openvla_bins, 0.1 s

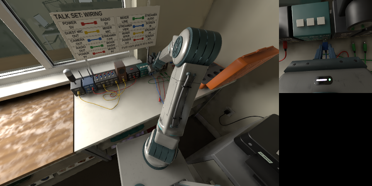R 100 -172 811, -20 24 95, 91 -31 28, 18. Base. Camera 547, 0 -66 -75

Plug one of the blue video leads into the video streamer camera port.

128 128 128 128 128 128 0 128 128 128
